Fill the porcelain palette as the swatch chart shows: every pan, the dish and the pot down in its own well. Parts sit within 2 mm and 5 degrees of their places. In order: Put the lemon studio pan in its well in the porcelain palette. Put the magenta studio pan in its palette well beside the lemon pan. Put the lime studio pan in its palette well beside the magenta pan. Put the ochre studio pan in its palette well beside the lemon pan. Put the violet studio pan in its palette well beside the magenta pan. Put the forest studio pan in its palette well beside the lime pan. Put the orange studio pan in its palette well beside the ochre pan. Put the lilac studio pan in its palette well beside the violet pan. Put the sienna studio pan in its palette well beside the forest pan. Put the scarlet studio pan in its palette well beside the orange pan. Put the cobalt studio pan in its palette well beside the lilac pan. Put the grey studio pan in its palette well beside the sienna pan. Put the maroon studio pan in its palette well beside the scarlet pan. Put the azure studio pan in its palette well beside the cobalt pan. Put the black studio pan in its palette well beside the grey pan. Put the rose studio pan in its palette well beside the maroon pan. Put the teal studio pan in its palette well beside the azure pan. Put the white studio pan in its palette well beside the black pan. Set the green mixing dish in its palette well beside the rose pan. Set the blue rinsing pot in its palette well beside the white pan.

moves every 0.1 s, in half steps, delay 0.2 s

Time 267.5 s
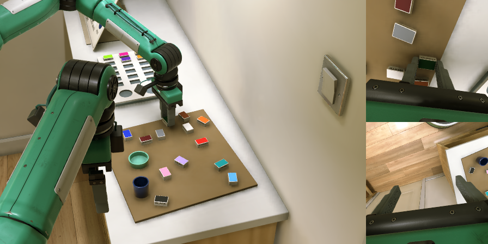C538 R466659416501600501487499599110e438629330 L489735556501600500453500588033e416651608

hold
L499486499e501492499
L496470502e496480502
L489452512500496500500
L478442529500490500500
L460452558500474500500
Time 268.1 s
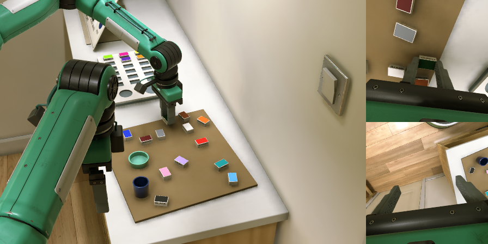C538 R466659416501600501487499599110e438629330 L489732557501600500453500588033e415649608

L442468586500458500500
L432482603499448501500
L429490609499446501500e397506544
L429496606500446500500e404506533
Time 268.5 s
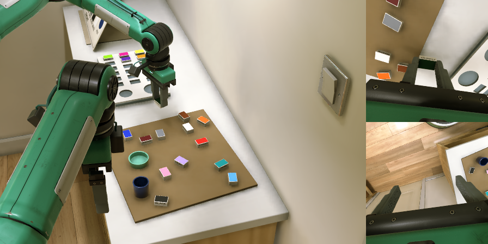C538 R466659416501600501487499599110e438629330 L480723571501600500434501575033e397647618

L428498607500444500500
L428498607500444500500
L426498609500444503500
L428498608501444501500
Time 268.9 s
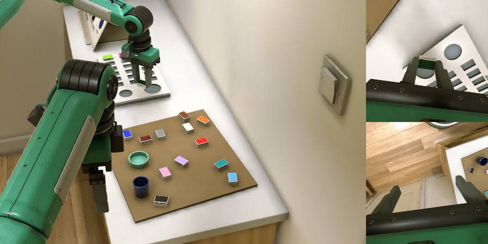C538 R466659416501600501487499599110e438629330 L465722594501600499410501544033e375650625

L429500609501444501500
L430500605500446500500
L432502600500448500500
L438506590501454501500
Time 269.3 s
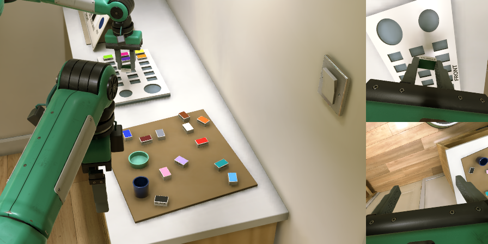C538 R466659416501600501487499599110e438629330 L453722614501600499400501509033e360654626

L449510576501462501500
L461516560500476500500
L469524542500488500500
L482526522
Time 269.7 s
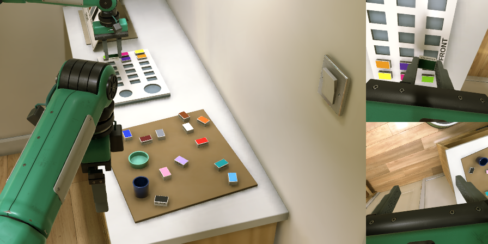C538 R466659416501600501487500599110e438629330 L439724635501600499404500473033e346657625

L493520507
L500510497
hold
hold
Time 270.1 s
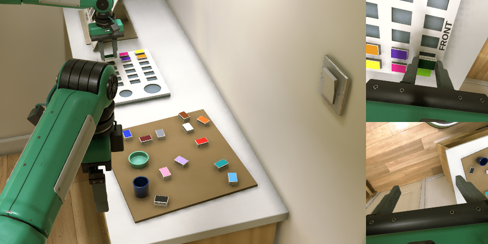C538 R466659416501600501487500599110e438629330 L436729639501600499405500470033e345658625

hold
hold
hold
L500496497
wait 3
L499502499
L500508497
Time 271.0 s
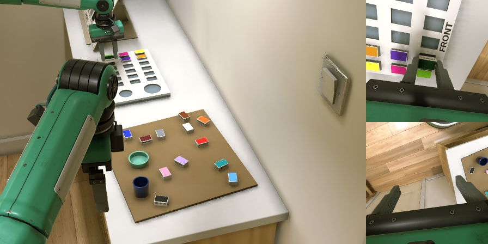C538 R466659416501600501487500599110e438629330 L437730639500600499404500470033e345658625

L500510497
L499508499501500499500
L499506499
L497506497
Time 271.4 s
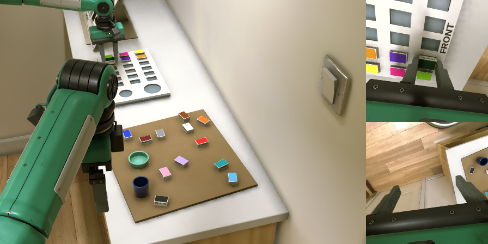C538 R466659416501600501487500599110e438629330 L437732639501600499404500471033e345658625

L499506499
L499508499
hold
hold
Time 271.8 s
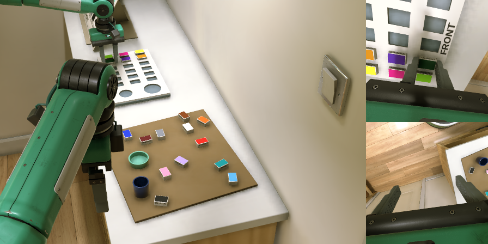C538 R466659416501600501487500599110e438629330 L437733639501600500404501470033e345658625

hold
hold
L497500497500500500510
L497500497500500500509
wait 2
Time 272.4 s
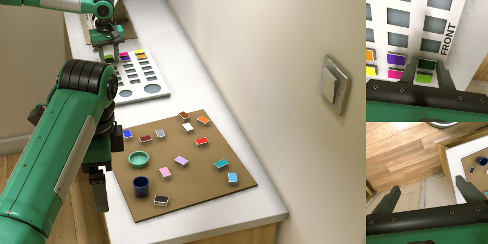C538 R466659416501600501487500599110e438629330 L437734639501600500404501471044e346658625

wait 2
L499482499
L501468496500502500500
L516458482500504500500
L534456463500510500500
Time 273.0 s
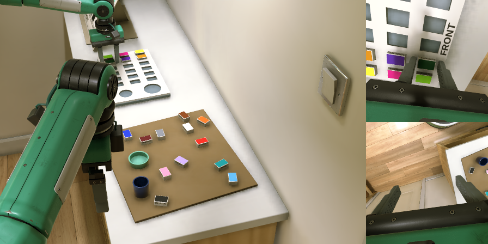C538 R466659416501600500487500599110e438629330 L437732639501600500404501471042e345658625

L557464438500520500500
L575476419501528501503e575480504
Re501498501 L587486409501534501500e592472501
L590492406501536499500e602468496
